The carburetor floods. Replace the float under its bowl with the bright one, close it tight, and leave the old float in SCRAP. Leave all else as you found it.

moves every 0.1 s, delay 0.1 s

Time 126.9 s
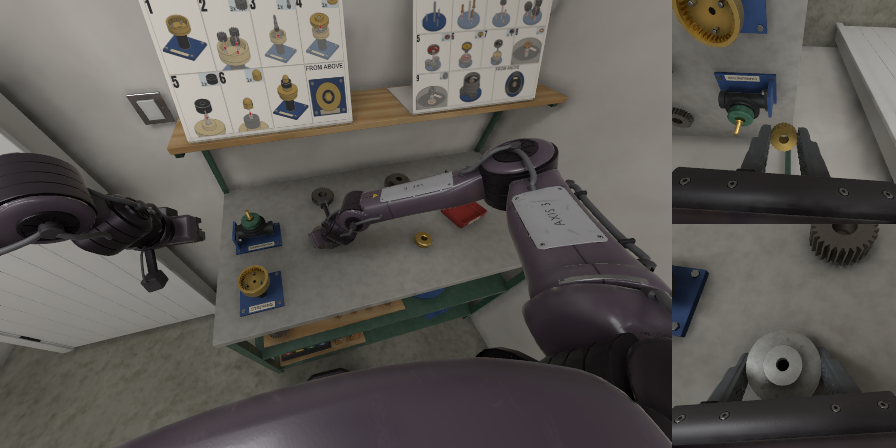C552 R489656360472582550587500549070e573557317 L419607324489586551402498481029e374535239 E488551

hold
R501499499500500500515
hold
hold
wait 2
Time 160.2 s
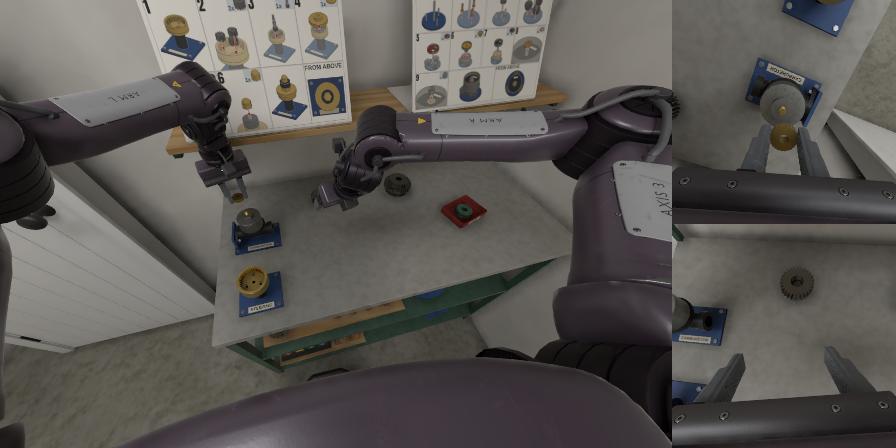C552 R502611356479585549592500540088e587537310 L433614362499600500414499448029e419530288 E488551

R513497498 L497509505
R504499499 L498504501
hold
hold
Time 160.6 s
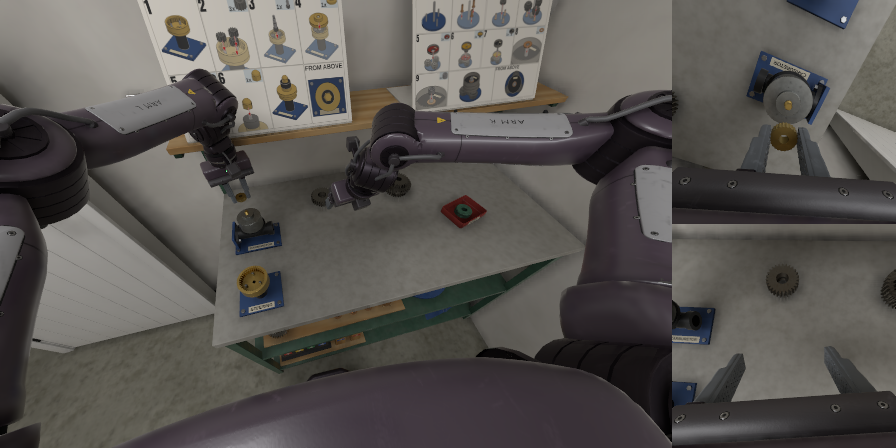C552 R508610356481585549593500537088e593537307 L433617365500600500414500448029e424534291 E488551

hold
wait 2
R498499499 L498500496
hold
R498499498 L498500496
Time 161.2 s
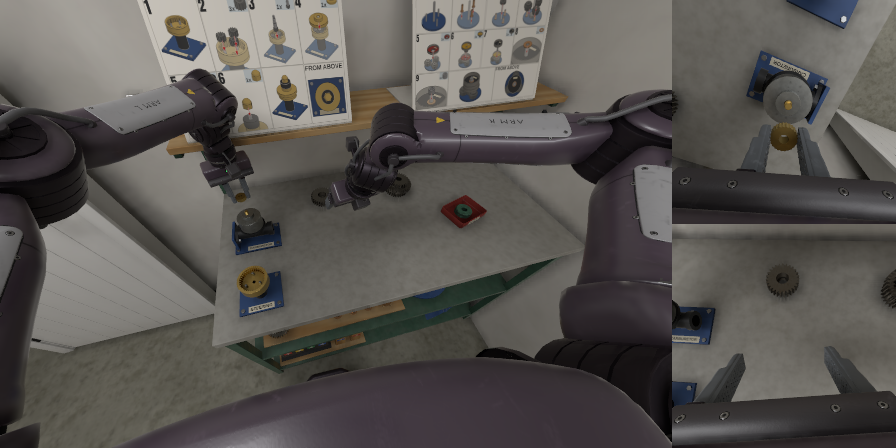C552 R508610356481585549593500537088e592537307 L433617365500600500414500448029e424533291 E488551

hold
L500499497
hold
L502501493
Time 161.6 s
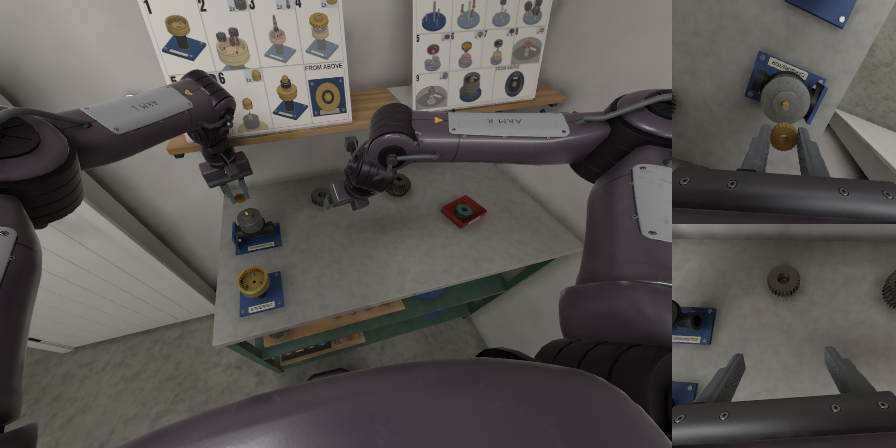C552 R507610356481585549593500537088e592537308 L432617365500600500414500448029e423533290 E488551

L506503487
L507506485
L505508487
L503507491
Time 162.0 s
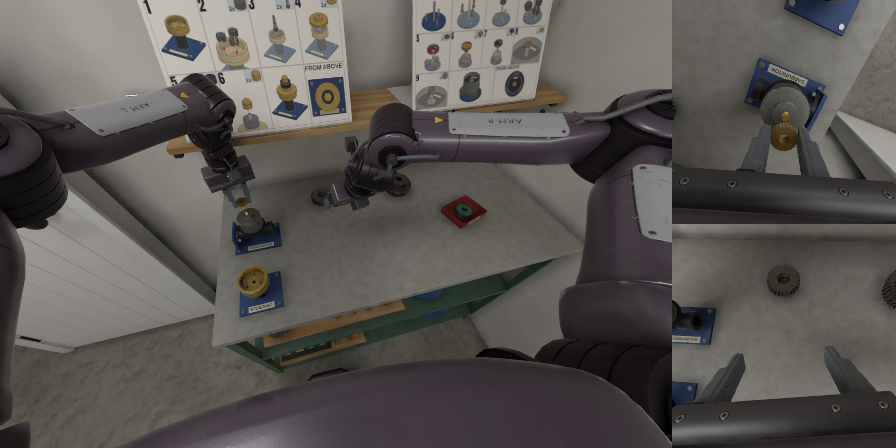C552 R507610356481585549593500537088e592537308 L434618361500600500414500448029e419533289 E488551

hold
hold
L500499498
hold
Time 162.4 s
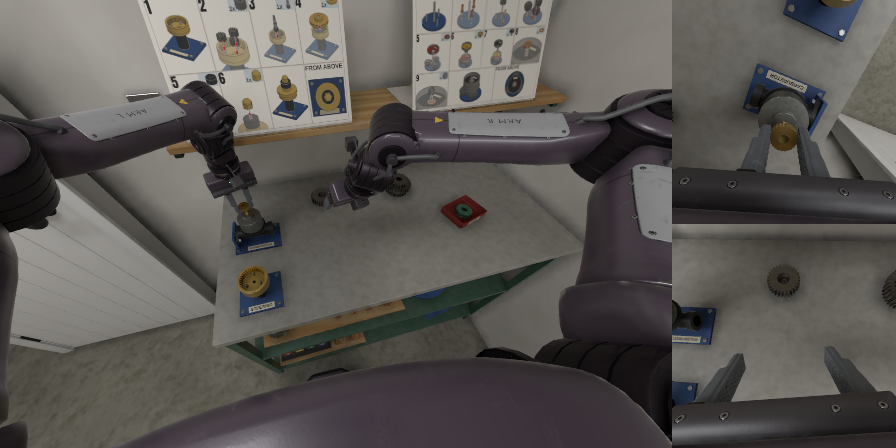C552 R507610356481585549593500537088e592537308 L435620359500600500414500448029e417533288 E488551

L500501498
L500503498
L500506498
L499506499
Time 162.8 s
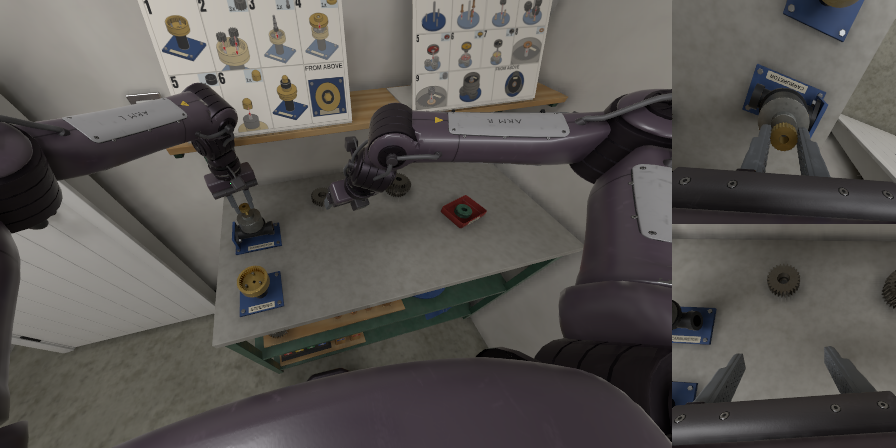C552 R507610356481585549593500537088e592537308 L435621359500600500414500448029e417534288 E488551

L499506499
L500506498
L500505498500515499500
L500502498500537499500e506495501
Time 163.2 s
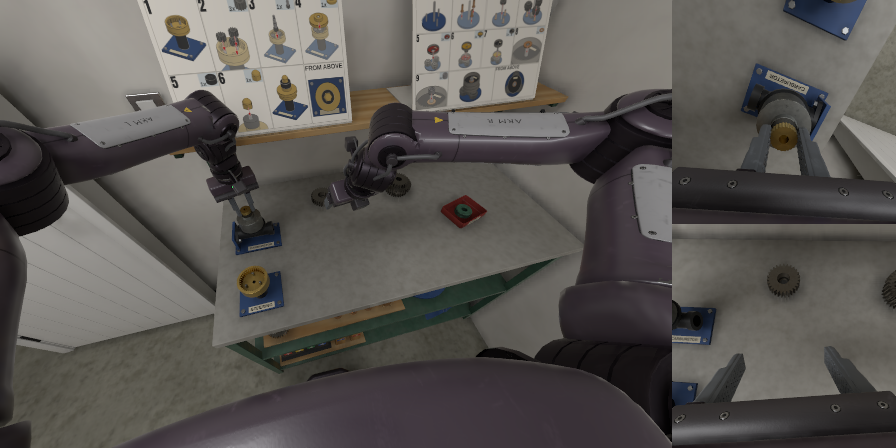C552 R507610356481585549593500537088e592537308 L435624359500600500413500451029e417535289 E488551

L500501498500551500500
L500501498500555500500
L500501498500556500500e506499502
R500499499 L500501498500556500500e503504502
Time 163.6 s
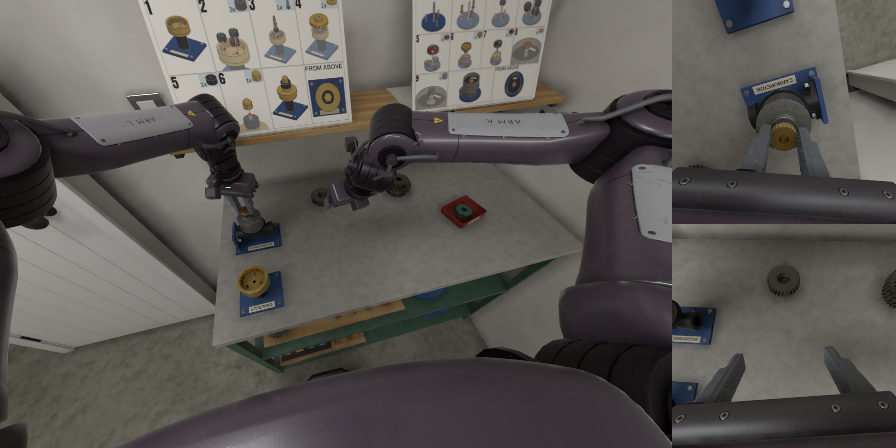C552 R507610356481585549593500537088e592537308 L435624360500600500403500523029e419532289 E488551

L500501498500556500500e503506503
L501501498500556500500
L501501498500555500500e505503503
L501501498500555500500e504505503
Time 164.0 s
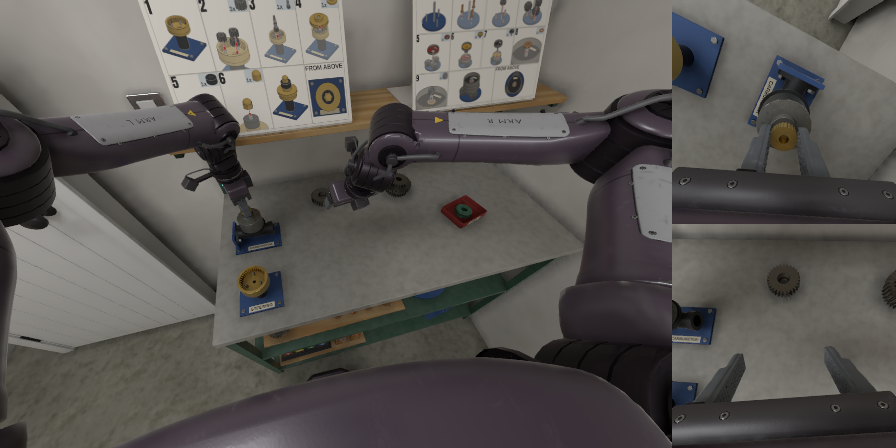C552 R507610356481585549593500537088e592537308 L435624360500600500452500588029e419531289 E488551

L501501498500543500500
L501501498500524500500
L501501497500510500500
hold
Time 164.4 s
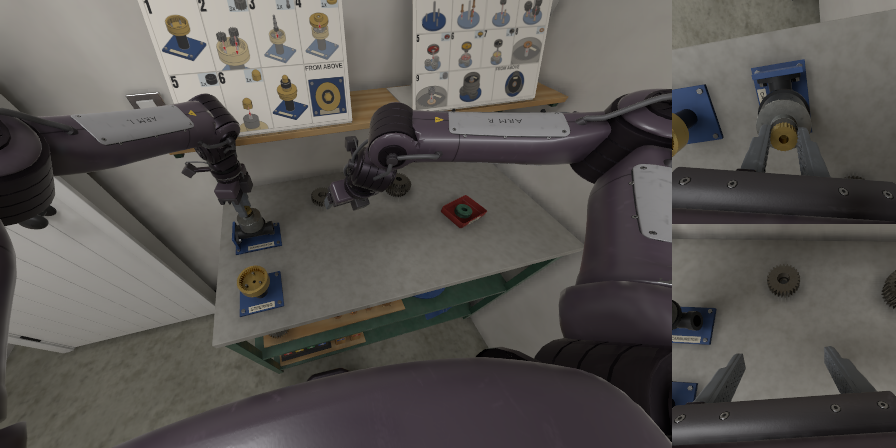C552 R507610356481585549593500537088e592537308 L435624360500600500502500600029e419531289 E488551

L501501497500501500500
hold
L500499498
hold
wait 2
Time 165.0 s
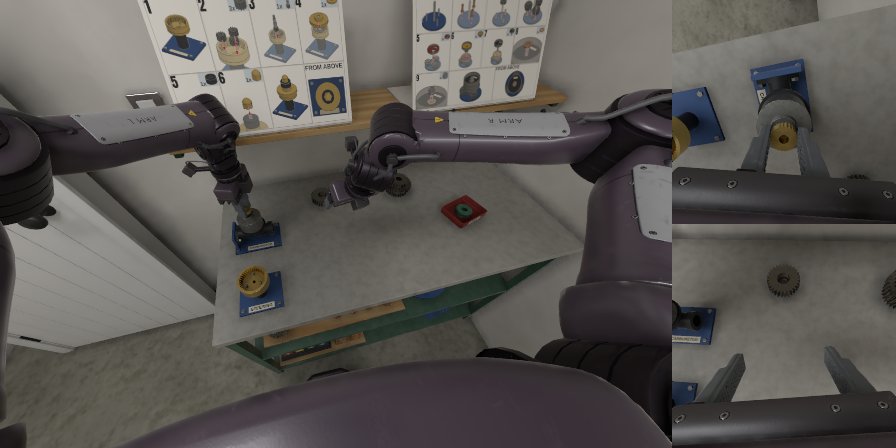C552 R507610356481585549593500537088e592537308 L435624360500600500503500600029e419531288 E488551

hold
L501500498500501500510
L501501497500502500509
L501501497500501500500e501509503
L501501497500495500500
L501500497500475499500
